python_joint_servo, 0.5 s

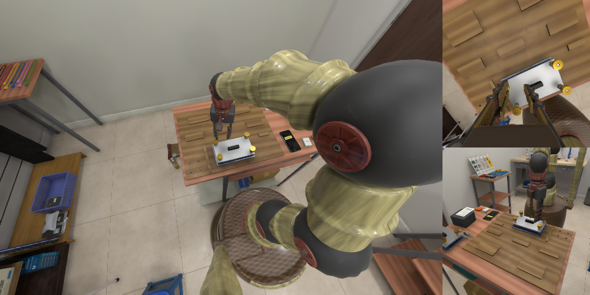R joints -12 -11 28 112 -1 52 32, 431 85 137, 0 -1 -100, -34 -94 1, 37. Torso joints 107. Camera 38 179 760, 46 -10 -88, -21 -98 0
arm.servo_j([-0.214, -0.199, 0.482, 1.959, -0.013, 0.901, 0.567])
arm.gripper.move(0.037)
torso.move(0.107)

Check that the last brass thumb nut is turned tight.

arm.servo_j([-0.295, -0.163, 0.520, 1.959, 0.001, 0.824, 0.365])
